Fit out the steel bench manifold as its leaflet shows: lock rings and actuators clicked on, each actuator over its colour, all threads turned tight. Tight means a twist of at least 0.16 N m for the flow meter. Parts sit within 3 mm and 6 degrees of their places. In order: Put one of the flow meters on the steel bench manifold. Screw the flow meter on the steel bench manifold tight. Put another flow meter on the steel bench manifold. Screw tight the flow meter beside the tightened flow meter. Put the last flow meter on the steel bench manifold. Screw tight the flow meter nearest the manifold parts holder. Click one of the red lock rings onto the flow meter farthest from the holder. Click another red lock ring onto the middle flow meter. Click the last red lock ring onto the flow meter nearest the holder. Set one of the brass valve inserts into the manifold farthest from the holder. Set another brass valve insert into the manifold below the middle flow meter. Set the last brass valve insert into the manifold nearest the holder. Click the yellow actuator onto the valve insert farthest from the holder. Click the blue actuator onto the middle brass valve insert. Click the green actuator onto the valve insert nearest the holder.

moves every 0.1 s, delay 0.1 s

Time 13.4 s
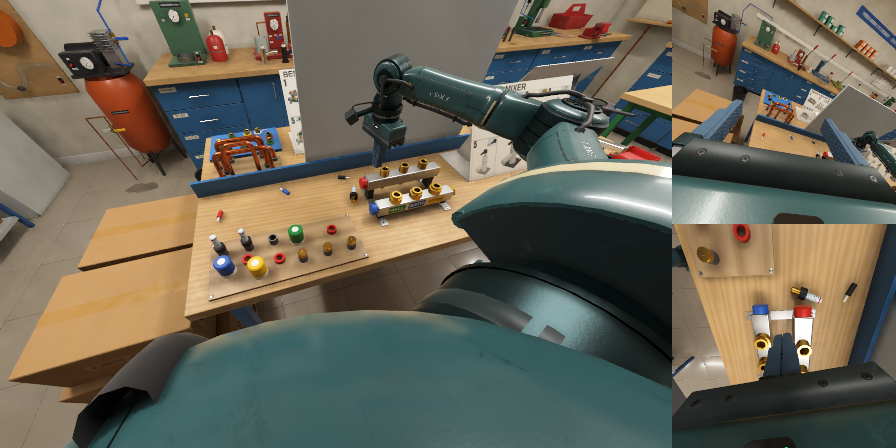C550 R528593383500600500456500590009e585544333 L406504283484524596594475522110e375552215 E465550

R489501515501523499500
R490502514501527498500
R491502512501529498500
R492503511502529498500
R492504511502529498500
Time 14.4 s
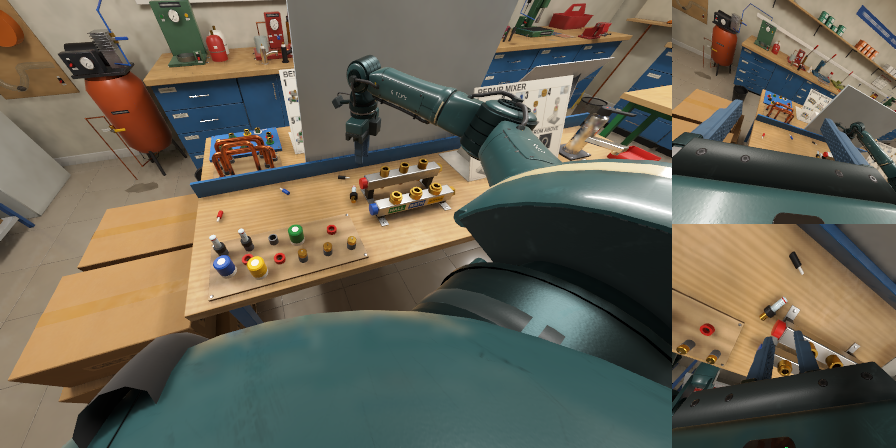C550 R519598396508600499558496582028e566548341 L406504283484524596594475522110e375552215 E465550

R494509507500529498500
R495510506500529498500
R496511505500529498500
R496512504499529498500
R496513504499529498500
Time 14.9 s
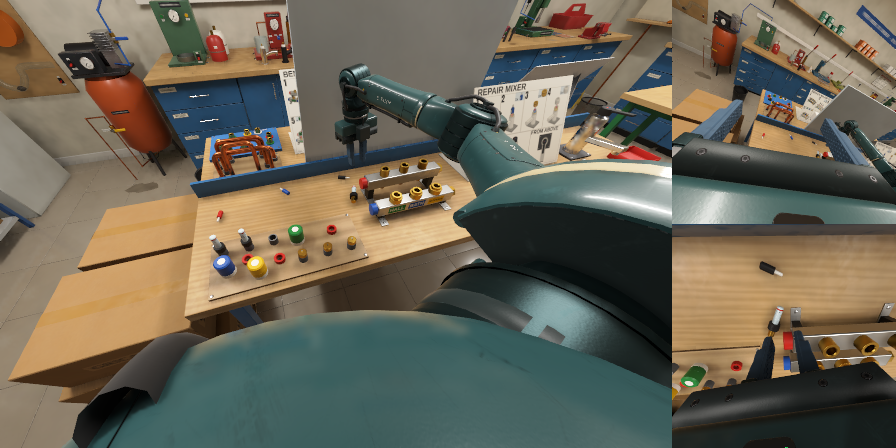C550 R517603399510599493592494539028e557550343 L406504283484524596594475522110e375552215 E465550

R496514503499529498500
R497517503499527499500
R498520502499523499500
R499519501499515499500
R499515500499506500500
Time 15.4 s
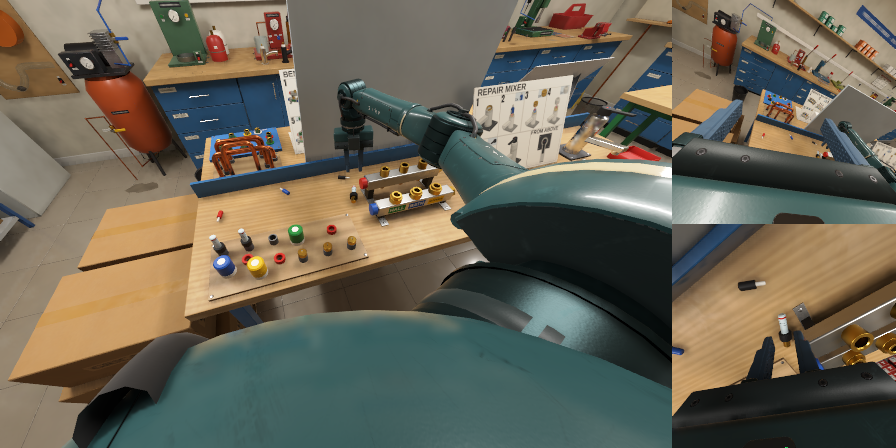C550 R515613400508599486599491495028e550554343 L406504283484524596594475522110e375552215 E465550

R499508501500501500500
hold
R500501500
hold
hold
hold
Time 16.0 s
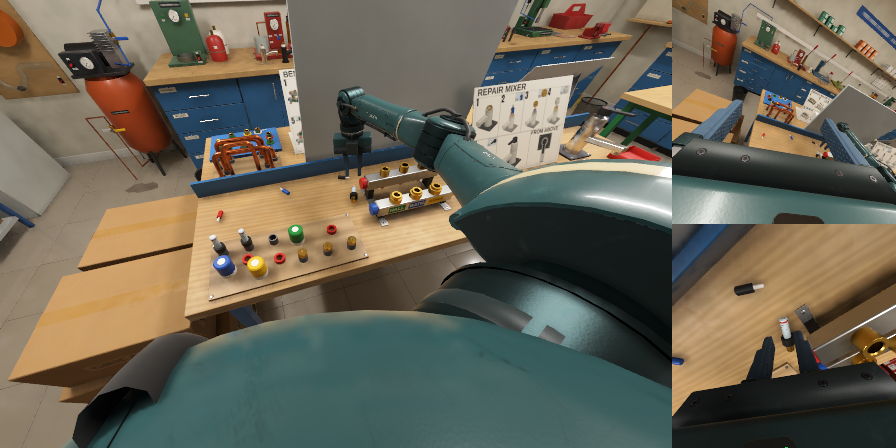C550 R515615400508599486599491494028e549554343 L406504283484524596594475522110e375552215 E465550

R501508499500501500500
R501516498
R501519497
R502519497
R503518497
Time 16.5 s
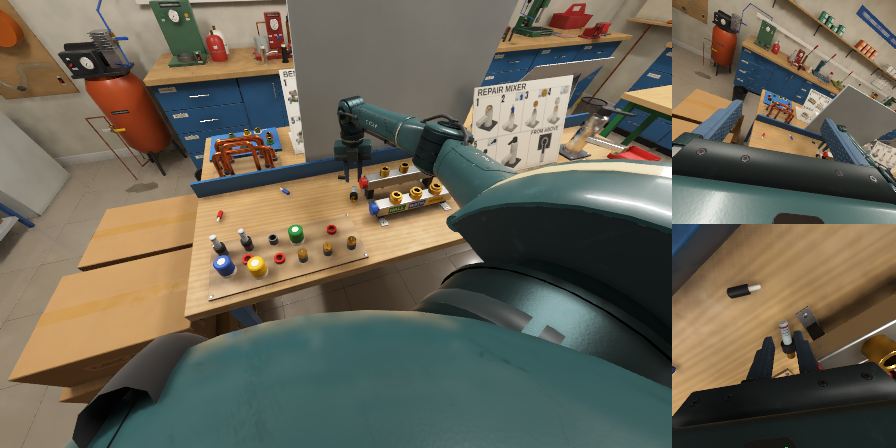C550 R516622399508599486599491493028e549557342 L406504283484524596594475522110e375552215 E465550

R502515499
R501513499
R501511499
R501507500
R500505500
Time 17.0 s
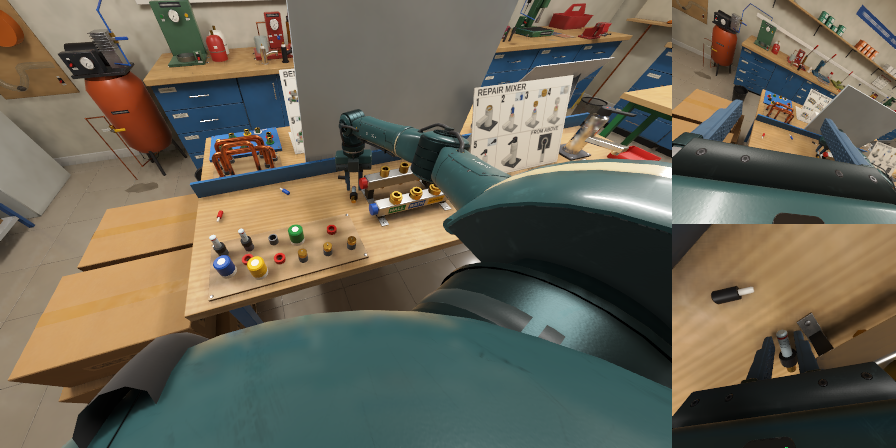C550 R517629398508599486599491493028e549560342 L406504283484524596594475522110e375552215 E465550

R500503500
hold
hold
R500500500500500500472
hold
hold
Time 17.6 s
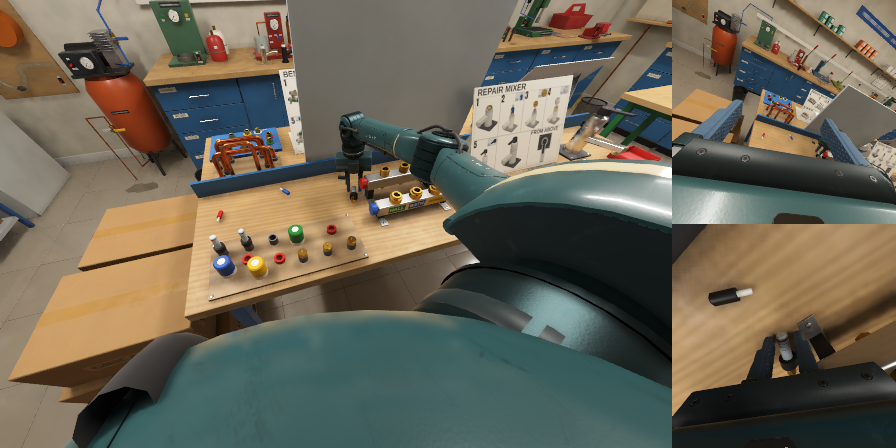C550 R517630398508599486599491493018e548561341 L406504283484524596594475522110e375552215 E465550

hold
hold
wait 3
R494492499500498501500
R487485498500494501500
R485486498500485501500
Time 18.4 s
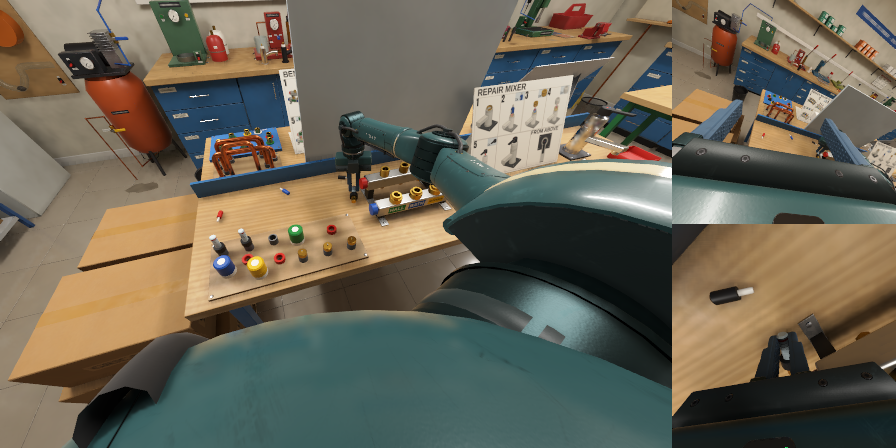C550 R515628398507599486600492495013e548560342 L406504283484524596594475522110e375552214 E465550

R485492497500478501500
R485496496500475501500
R486497496500474501500
R487497496500474501500
R487498495500474501500
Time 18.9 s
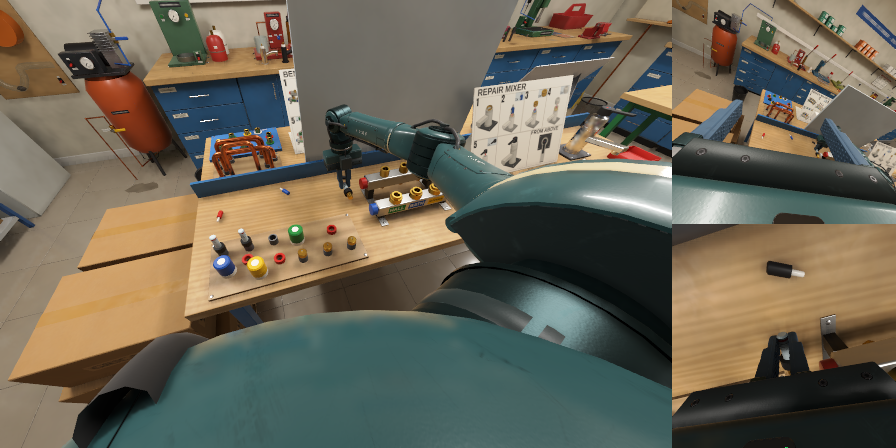C550 R507624396511599490592494538014e546558342 L406504283484524596594475522110e375552215 E465550

R487498494500474501500
R487498493499474501500
R488499492499475501500
R489500492499475501500
R491501492499474501500
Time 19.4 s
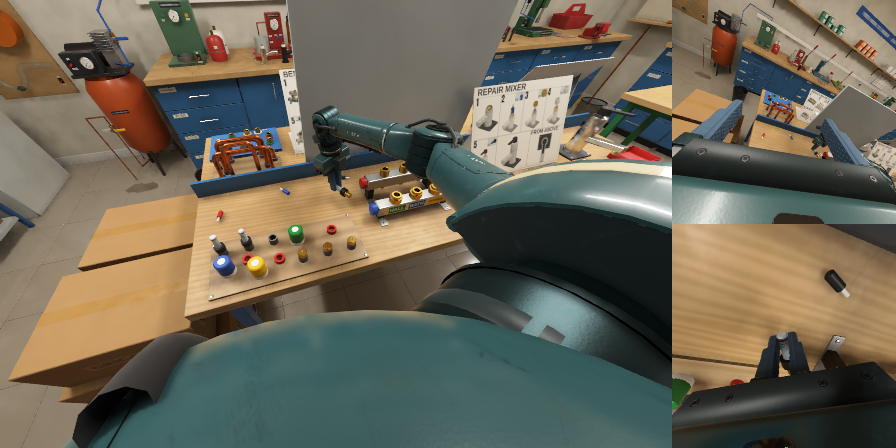C550 R500623392512599495563496577014e546558342 L406504283484524596594475522110e375552215 E465550

R491501491499474501500
R492501491499475501500
R493501491499475501500
R494502491499474500500
R495502491499474500500
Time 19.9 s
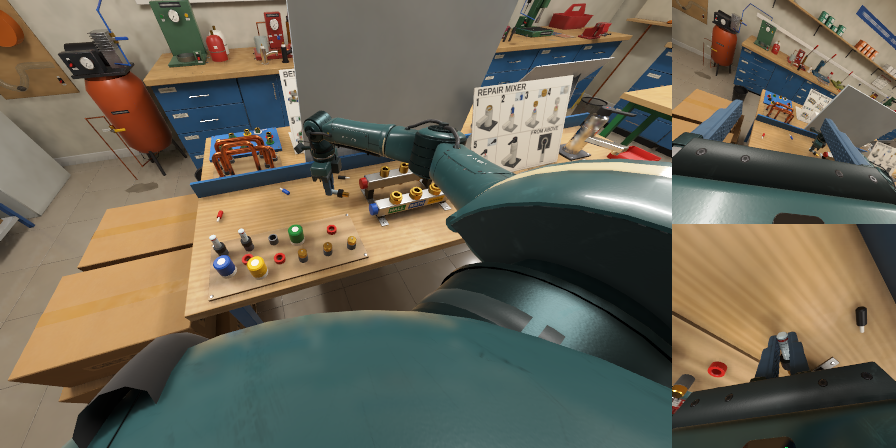C550 R495624388512599499519498598014e548558342 L406504283484524596594475522110e375552215 E465550

R496503491499474500500
R497504491499474500500
R498506491499475500500
R498508492499478500500
R499510495499486500500
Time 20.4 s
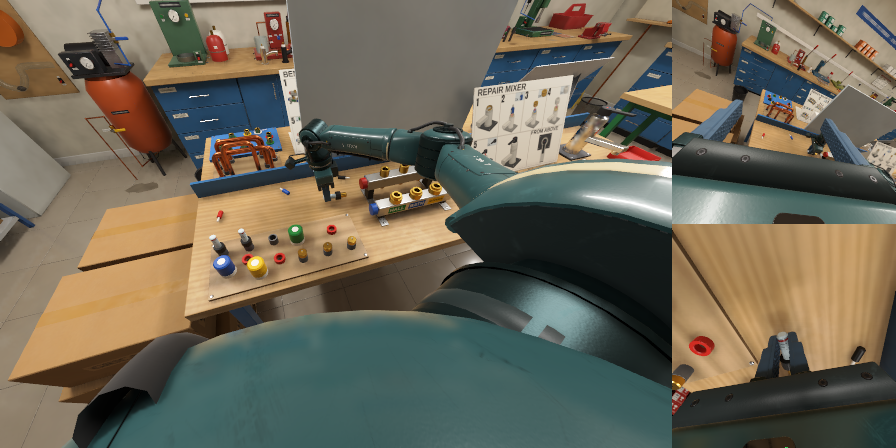C550 R494627383511599503470500595014e551559342 L406504283484524596594475522110e375552215 E465550

R499511498
R499508500
hold
hold
hold
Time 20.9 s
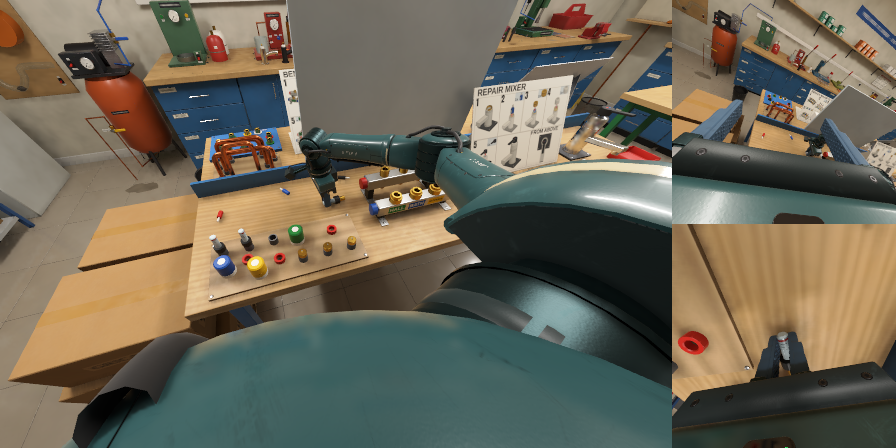C550 R493630382511599504463501593013e550560342 L406504283484524596594475522110e375552215 E465550

R500501500500500500525
hold
hold
hold
hold
hold
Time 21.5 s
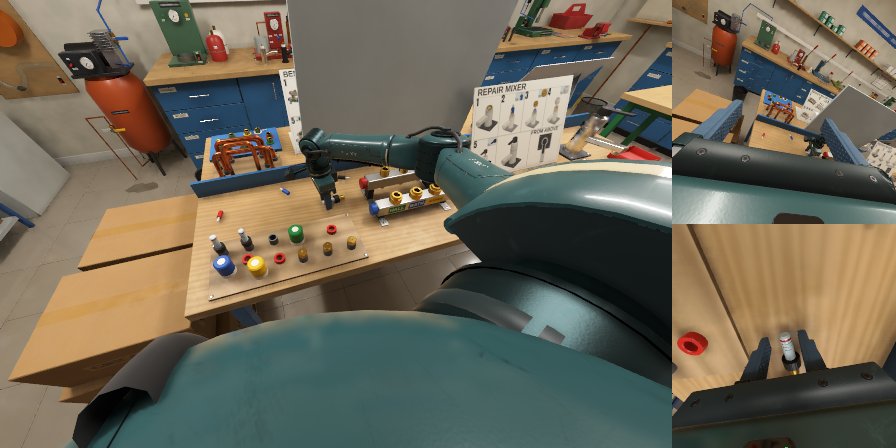C550 R493630382512599504462501593038e550560341 L406504283484524596594475522110e375552215 E465550

R502500501501500497500
R505502502504500491500
R507502503506500486500
R509500503506500484500
R509499503506500484500
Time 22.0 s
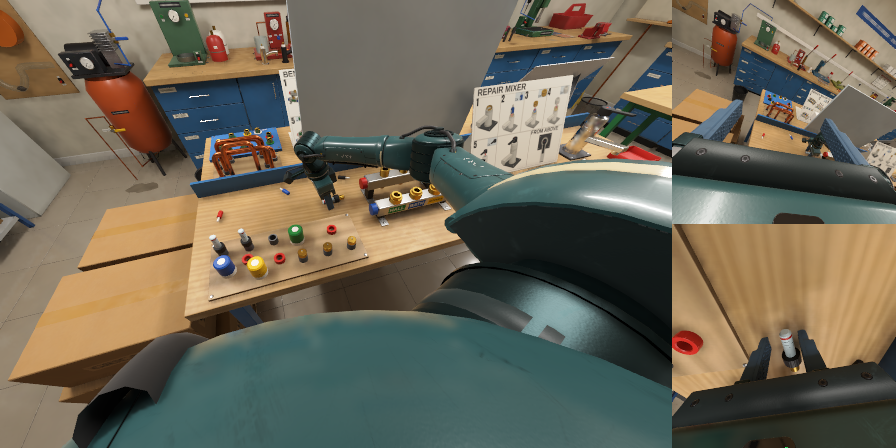C550 R496631383526596510463501593038e544560342 L406504283484524596594475522110e375552215 E465550

R508499503507500485500
R508499503507499485500
R508499504506500485500
R508499503506500485500
R507500502506500485500
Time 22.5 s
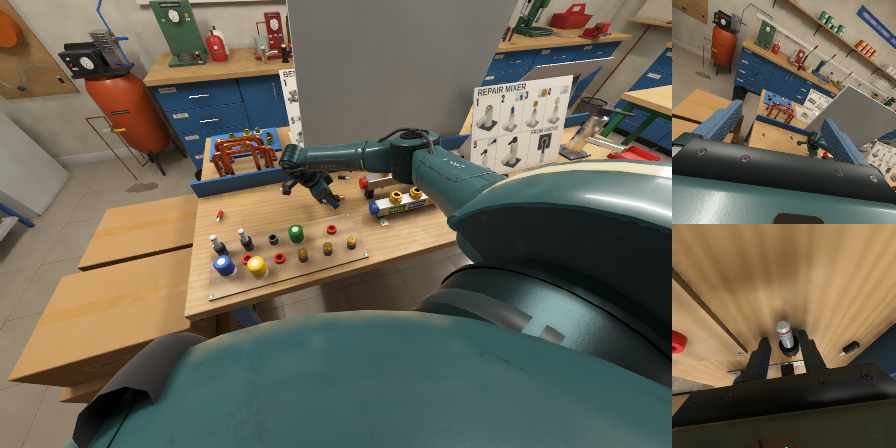C550 R500630385552583521463501593038e534561341 L406504283484524596594475522110e375552215 E465550

R505500502504500489500
R502500501502500495500
hold
hold
R500500500500500500461
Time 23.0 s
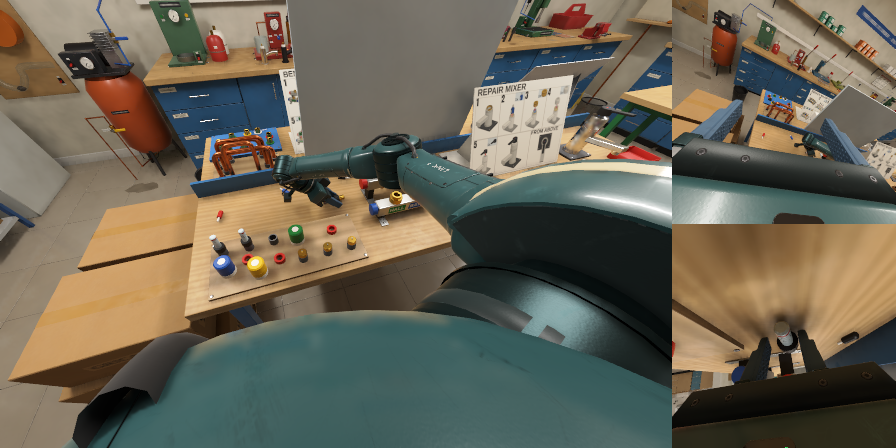C550 R502630385563574525463500593038e530562340 L406504283484524596594475522110e375552215 E465550

hold
hold
hold
hold
hold
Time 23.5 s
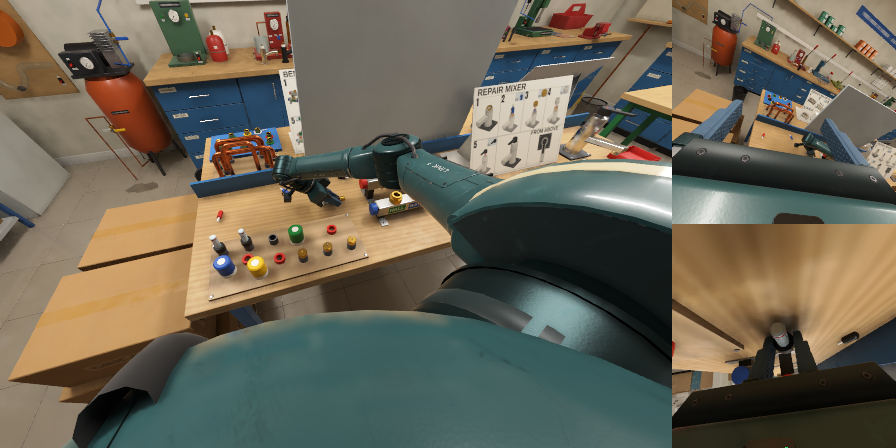C550 R502630385563574525463501593025e530562340 L406504283484524596594475522110e375552215 E465550

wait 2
R500488500
R500475500
R501462500498503504500
R504455499496507509500
R509455500495511515500
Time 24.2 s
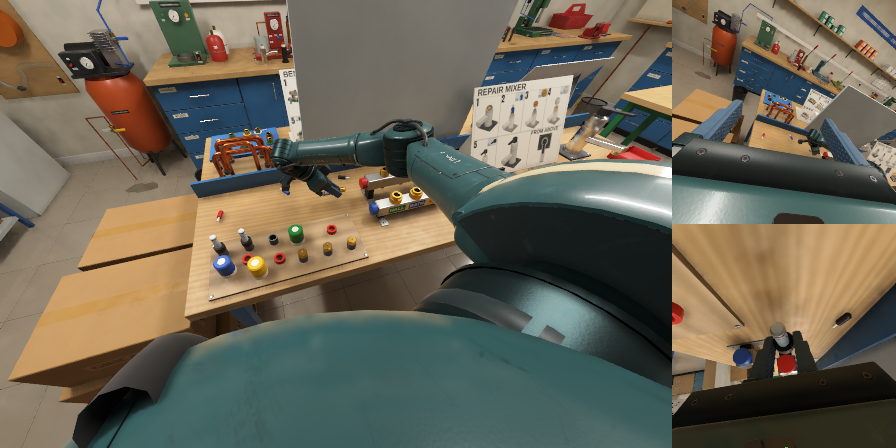C550 R503615385558579520467501594025e537554343 L406504283484524596594475522110e375552215 E465550

R516459501494515520500
R524466504495516523500
R530473506496516524500
R535481508498517524500
R538487510499517524500
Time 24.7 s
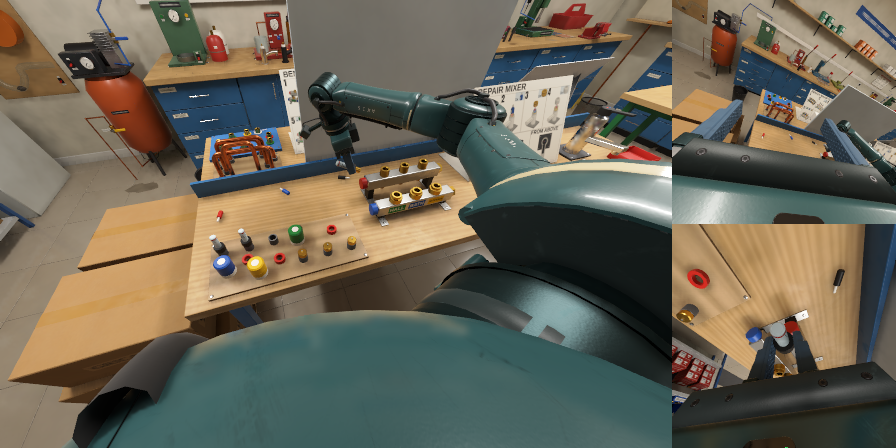C550 R516598388523597501496500600025e564546342 L406504283484524596594475522110e375552215 E465550

R538491510500516524500
R539492511502516524500
R539492512504517524500
R540492513506517523500
R540491514507516523500
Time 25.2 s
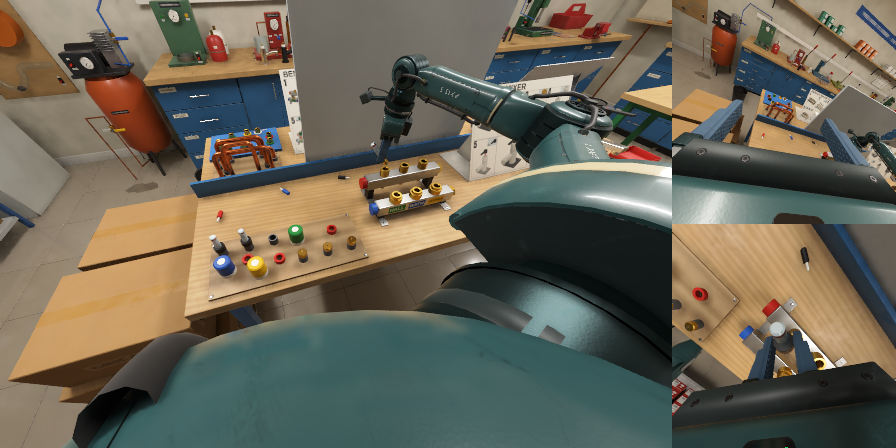C550 R538594394479597506528500596025e592544328 L406504283484524596594475522110e375552215 E465550

R540490514508516523500
R540489515510516522500
R541489515511516521500
R542493515512516520500
R540498515512515517500
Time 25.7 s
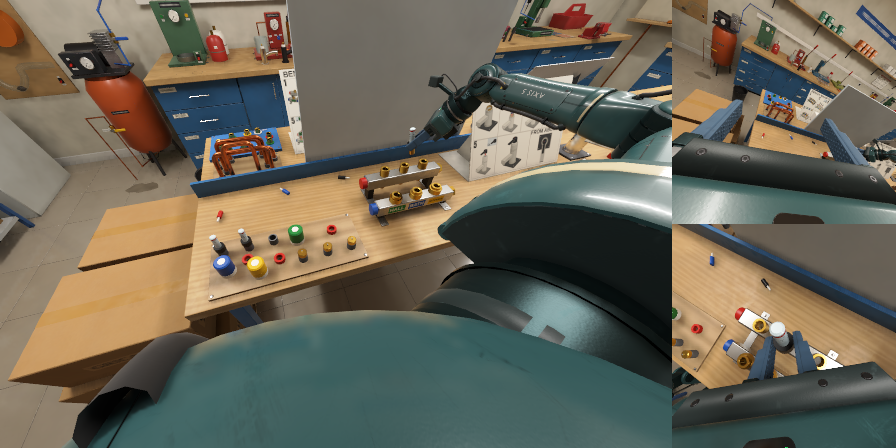C550 R560589402448578535556500583025e609535311 L406504283484524596594475522110e375552215 E465550

R533507512510511512500
R523515508507507508500
R511517504503504504500
R503515502501502502500
R499509500
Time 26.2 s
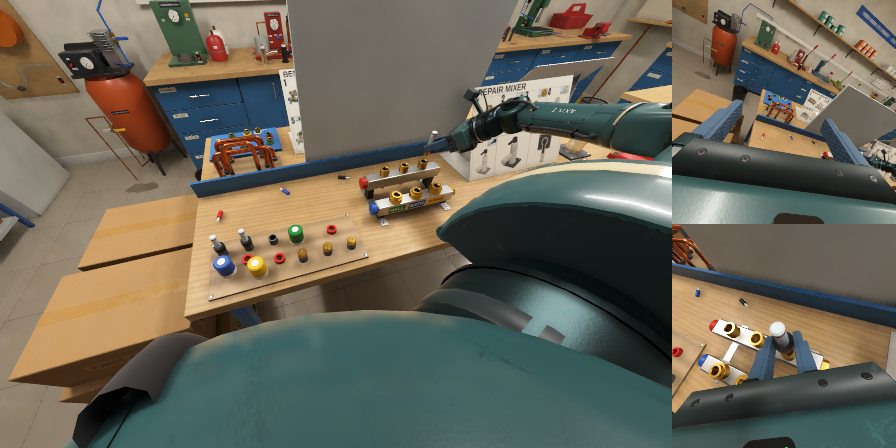C550 R571595406443565550566500575025e611534308 L406504283484524596594475522110e375552215 E465550

R499503500
hold
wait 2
R499504499
R499508499
R499510499
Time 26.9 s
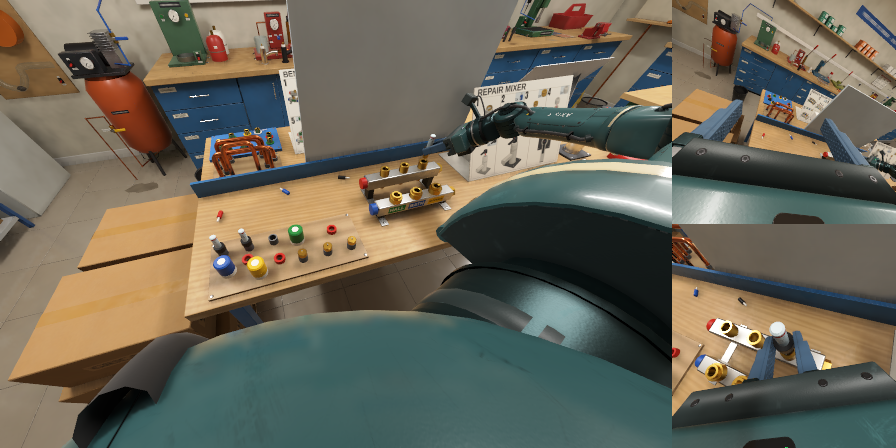C550 R571597406443565550566500575025e610534308 L406504283484524596594475522110e375552215 E465550

R500509500
R500509500
R500510500
R499509500
R500506499
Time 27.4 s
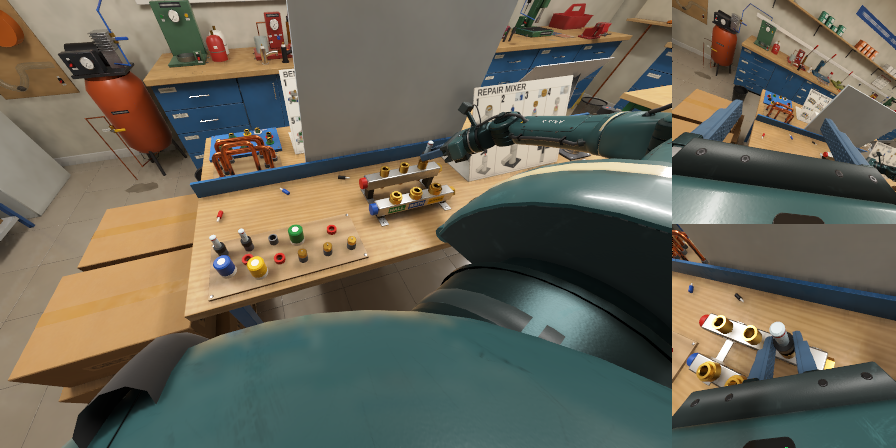C550 R571602406443565550566500575025e609536310 L406504283484524596594475522110e375552214 E465550

R500503499
hold
hold
R500500500500500500500
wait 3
R500501500500500500511
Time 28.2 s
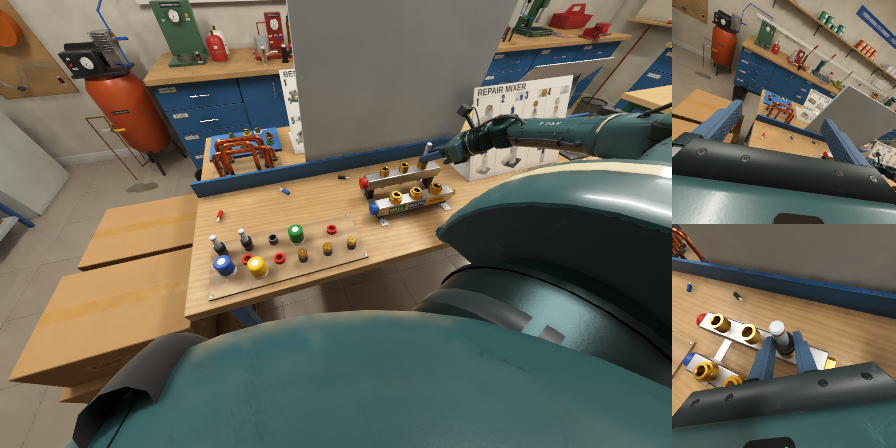C550 R571603406443565550566499575025e609536310 L406504283484524596594475522110e375552215 E465550

hold
hold
hold
hold
R499500500495499495500
R499502499490499489500
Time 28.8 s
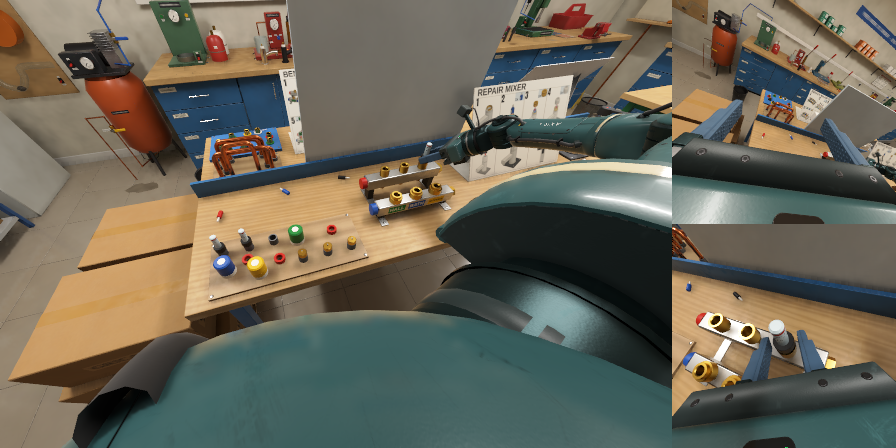C550 R571603406444566550566500575036e609536310 L406504283484524596594475522110e375552215 E465550

R500503498488500486500
R500502499488500486500
R501502500488500486500
R501502500487500486500
R501501500487500486500
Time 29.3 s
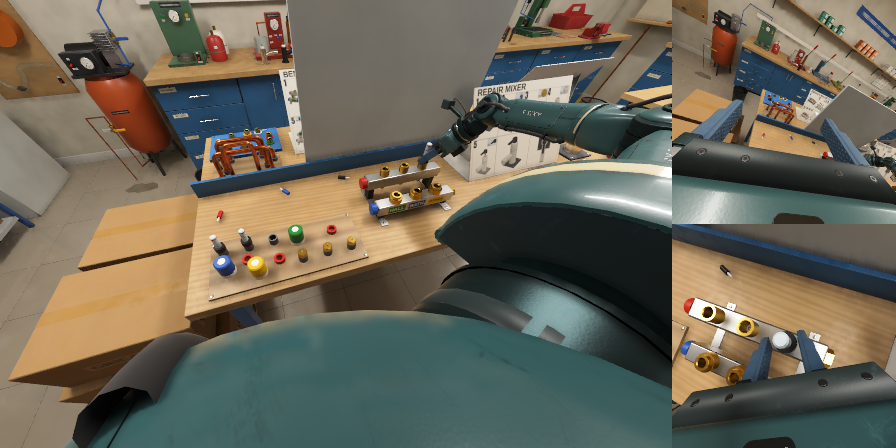C550 R570604405463587531565500576036e604540317 L406504283484524596594475522110e375552215 E465550

R501501500488500485500
R501501499488500485500
R501502499487500486500
R501502499487500486500
R500502499488500486500
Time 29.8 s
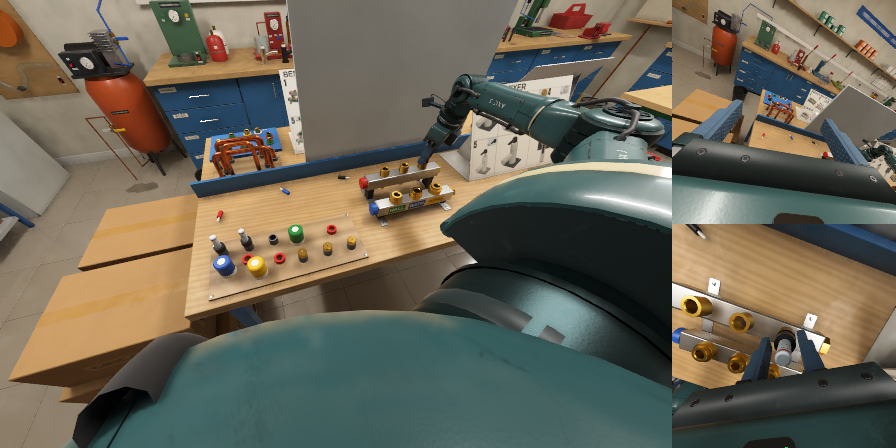C550 R571605405488599508565501576036e592545328 L406504283484524596594475522110e375552215 E465550

R500501499492500491500
R500500500
R501500500500499499500
hold
hold
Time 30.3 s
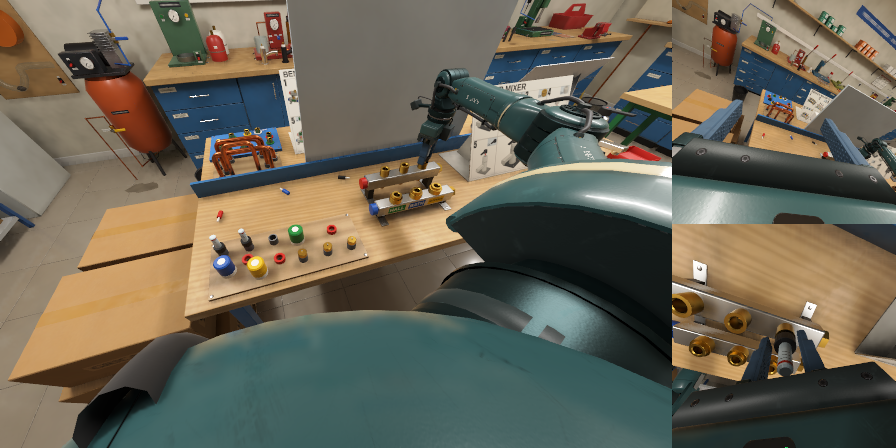C550 R571605405500600499565501576036e587546332 L406504283484524596594475522110e375552215 E465550

R500500500500495500500
R500500500500487500500
R500500500500476500500
R499500500500466500500
R500500500500459500500
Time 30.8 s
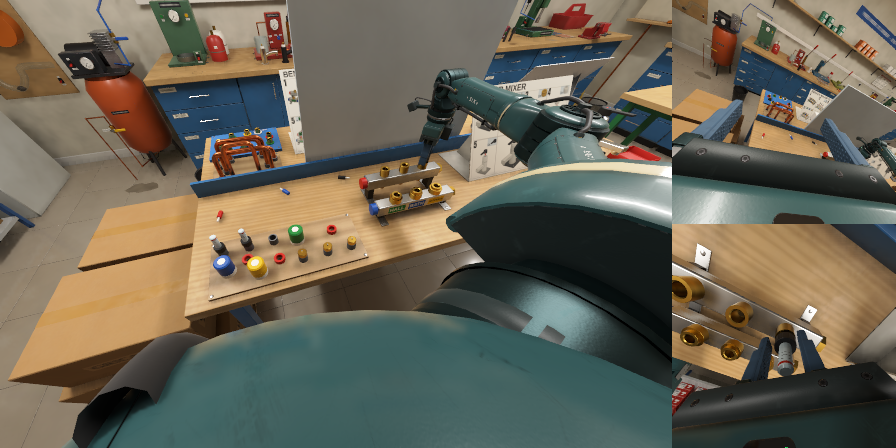C550 R571605405500600499542501591036e587546332 L406504283484524596594475522110e375552215 E465550

R500500500500455500500
R500500500500454500500
R500500500501455500500e502495500
R500500500501454500500
R500500500500454500500
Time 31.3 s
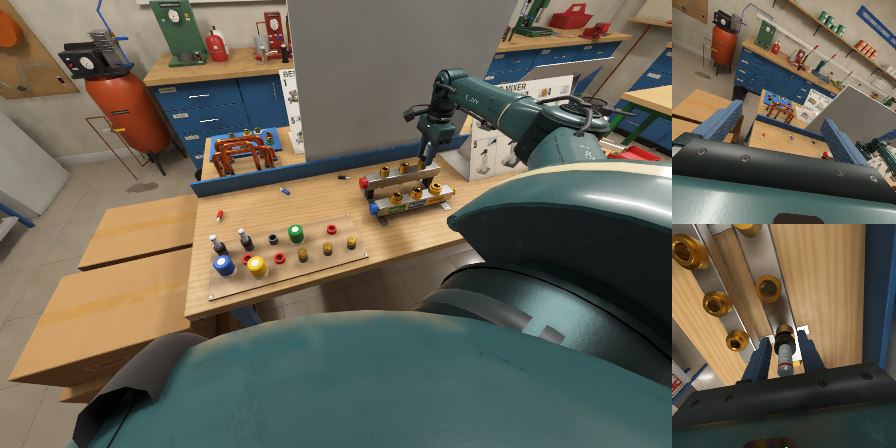C550 R571605405500600500459500591036e588545331 L406504283484524596594475522110e375552215 E465550

R500500500500455500500
R500500501500458500500
R500500500500467500500
R500500500500478500500
R500500500500488500500
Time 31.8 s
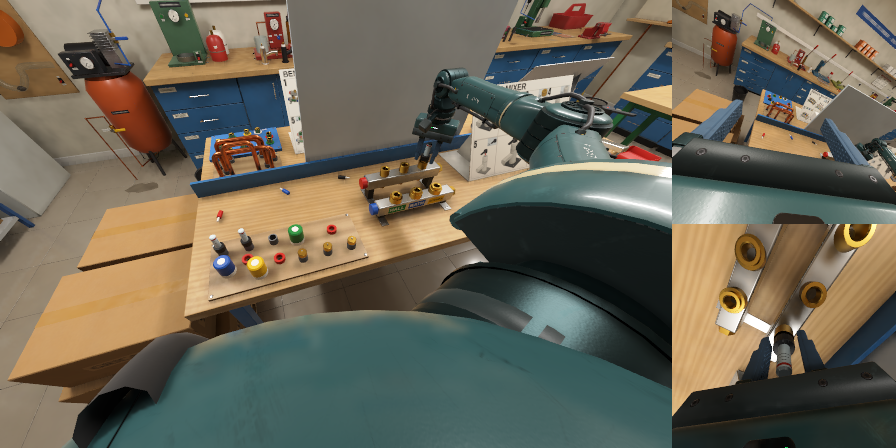C550 R571605405500600499409500541036e588545331 L406504283484524596594475522110e375552215 E465550

hold
hold
R500500500500507500481
R500500500500516500500
R500500500500527500500
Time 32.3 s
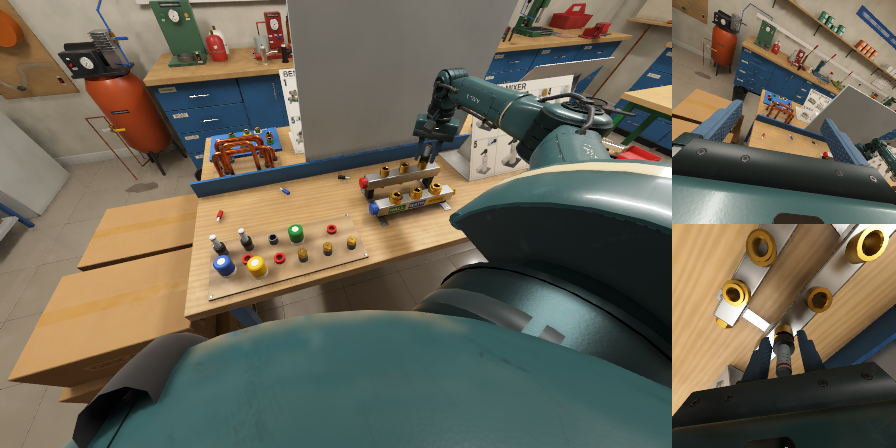C550 R571605405500600499409500541028e588545332 L406504283484524596594475522110e375552215 E465550

R500500500500537500500
R500500500500546500500
R500500500500552500491
R500500500500555500500
R500500499499555500500
